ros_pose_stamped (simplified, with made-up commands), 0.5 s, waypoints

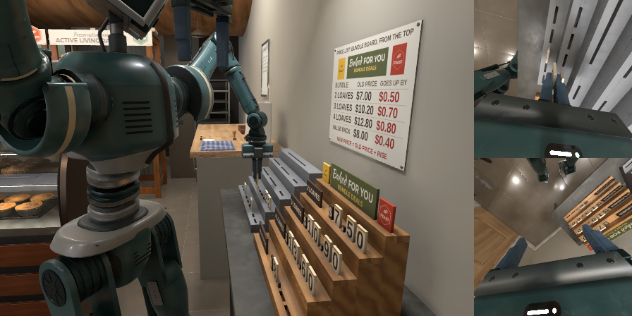R 301 -81 1343, 0 0 -100, 0 100 0, 110. L 172 499 974, 1 0 -100, 87 50 1, 5. Base. Camera 571 -542 1288, -41 89 -22, 91 42 0
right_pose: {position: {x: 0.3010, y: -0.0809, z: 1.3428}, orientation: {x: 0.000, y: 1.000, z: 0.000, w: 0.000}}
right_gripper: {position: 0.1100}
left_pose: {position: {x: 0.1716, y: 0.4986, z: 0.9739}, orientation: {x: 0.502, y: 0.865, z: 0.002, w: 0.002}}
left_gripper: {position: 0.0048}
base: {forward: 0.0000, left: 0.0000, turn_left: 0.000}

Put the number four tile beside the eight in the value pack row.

right_pose: {position: {x: 0.3011, y: -0.0811, z: 1.3428}, orientation: {x: 0.000, y: 1.000, z: 0.001, w: 0.000}}
left_pose: {position: {x: 0.2728, y: 0.3259, z: 0.9768}, orientation: {x: 0.503, y: 0.863, z: 0.018, w: 0.047}}
left_gripper: {position: 0.0000}
